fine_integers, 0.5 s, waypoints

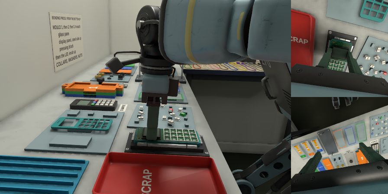R 409 -139 321, 0 0 -100, 0 100 0, 110. L 448 339 37, 3 2 -100, 9 -100 -2, 43. Base. Camera 399 785 250, 14 -94 -31, -99 -15 2
40904,-13935,32127,1,-31413,-4,11000,44802,33930,3741,-31198,-1472,-545,4322,0,0,0

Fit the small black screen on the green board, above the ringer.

40906,-13936,32121,1,-31412,-3,11000,44828,33936,3530,-31361,-1474,-158,3986,-48,25,4
